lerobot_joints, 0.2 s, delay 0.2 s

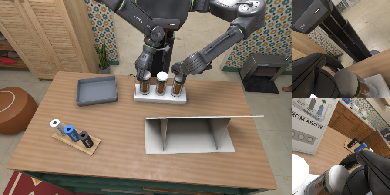R joints 123 14 -129 127 73 -76 141, 428 -73 169, 0 0 -100, 87 -50 0, 61, tips 13 2 104, 20 76 106, 5 76 105, -8 34 55, -18 33 50. L joints 107 28 -120 91 142 -81 -114, 427 102 170, -1 0 -100, 94 34 -1, 62, tips 13 -2 105, 20 -77 106, 5 -76 106, -8 -33 55, -18 -33 50. Torso joints 740. Base. Camera 1016 -37 775, -59 -3 -80, -7 100 2
{"right_j1.pos": 123.4, "right_j2.pos": 14.1, "right_j3.pos": -128.5, "right_j4.pos": 127.2, "right_j5.pos": 73.1, "right_j6.pos": -75.6, "right_j7.pos": 141.3, "right_grip.pos": 76, "right_thumb_x.pos": 12.6, "right_thumb_y.pos": 2.1, "right_thumb_z.pos": 104.4, "right_index_x.pos": 20.2, "right_index_y.pos": 76.0, "right_index_z.pos": 105.5, "right_middle_x.pos": 5.4, "right_middle_y.pos": 76.2, "right_middle_z.pos": 105.4, "right_ring_x.pos": -8.4, "right_ring_y.pos": 33.8, "right_ring_z.pos": 55.2, "right_little_x.pos": -18.0, "right_little_y.pos": 33.0, "right_little_z.pos": 50.0, "left_j1.pos": 107.0, "left_j2.pos": 28.3, "left_j3.pos": -120.5, "left_j4.pos": 91.3, "left_j5.pos": 141.9, "left_j6.pos": -81.0, "left_j7.pos": -114.1, "left_grip.pos": 77, "left_thumb_x.pos": 12.9, "left_thumb_y.pos": -2.0, "left_thumb_z.pos": 104.8, "left_index_x.pos": 20.2, "left_index_y.pos": -76.6, "left_index_z.pos": 105.6, "left_middle_x.pos": 4.9, "left_middle_y.pos": -76.3, "left_middle_z.pos": 105.9, "left_ring_x.pos": -8.3, "left_ring_y.pos": -33.2, "left_ring_z.pos": 55.0, "left_little_x.pos": -18.3, "left_little_y.pos": -32.7, "left_little_z.pos": 49.8, "t1.pos": 740.0, "forward.pos": 0.0, "left.pos": 0.0, "turn_left.pos": 0.0}

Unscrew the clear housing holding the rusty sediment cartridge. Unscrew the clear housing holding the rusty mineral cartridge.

{"right_j1.pos": 124.1, "right_j2.pos": 13.4, "right_j3.pos": -129.2, "right_j4.pos": 127.2, "right_j5.pos": 73.5, "right_j6.pos": -74.7, "right_j7.pos": 141.5, "right_grip.pos": 63, "right_thumb_x.pos": 12.6, "right_thumb_y.pos": 8.2, "right_thumb_z.pos": 104.4, "right_index_x.pos": 20.2, "right_index_y.pos": 72.0, "right_index_z.pos": 105.5, "right_middle_x.pos": 5.4, "right_middle_y.pos": 71.2, "right_middle_z.pos": 105.4, "right_ring_x.pos": -8.5, "right_ring_y.pos": 33.8, "right_ring_z.pos": 54.5, "right_little_x.pos": -17.8, "right_little_y.pos": 33.1, "right_little_z.pos": 50.1, "left_j1.pos": 107.0, "left_j2.pos": 28.3, "left_j3.pos": -120.6, "left_j4.pos": 91.3, "left_j5.pos": 141.8, "left_j6.pos": -80.9, "left_j7.pos": -113.9, "left_grip.pos": 68, "left_thumb_x.pos": 12.9, "left_thumb_y.pos": -5.0, "left_thumb_z.pos": 104.8, "left_index_x.pos": 20.2, "left_index_y.pos": -72.6, "left_index_z.pos": 105.6, "left_middle_x.pos": 4.9, "left_middle_y.pos": -71.3, "left_middle_z.pos": 105.9, "left_ring_x.pos": -8.3, "left_ring_y.pos": -33.2, "left_ring_z.pos": 55.1, "left_little_x.pos": -18.2, "left_little_y.pos": -32.7, "left_little_z.pos": 49.3, "t1.pos": 740.2, "forward.pos": 0.0, "left.pos": 0.0, "turn_left.pos": 0.0}
